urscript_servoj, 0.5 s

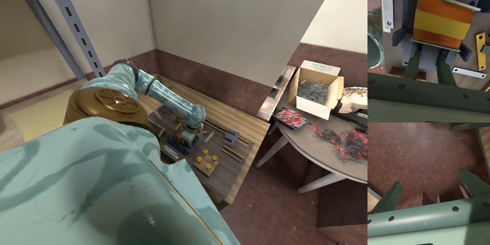R joints 66 47 -77 122 108 -114 110, 371 -187 976, 0 -1 -100, 0 100 -1, 110. L joints 56 77 -89 121 83 -76 2, 305 360 876, 0 0 -100, 94 35 0, 31. Torso joints 401. Base. Head 60 48. Camera 86 68 1437, 34 58 -74, 86 -51 0
servoj([1.1570, 0.8264, -1.3405, 2.1341, 1.8781, -1.9974, 1.9186]) # right
rq_move(0) # right
servoj([0.9751, 1.3470, -1.5514, 2.1186, 1.4488, -1.3253, 0.0435]) # left
rq_move(182) # left
set_torso([0.401])
set_base([0.000, 0.000, 0.0000])
set_head([1.0394, 0.8346])

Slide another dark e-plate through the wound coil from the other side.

servoj([0.9620, 1.3805, -1.5520, 2.1135, 1.4432, -1.2915, -0.0012]) # left
rq_move(254) # left
set_base([0.000, 0.000, 0.0001])
set_head([1.0376, 0.8350])
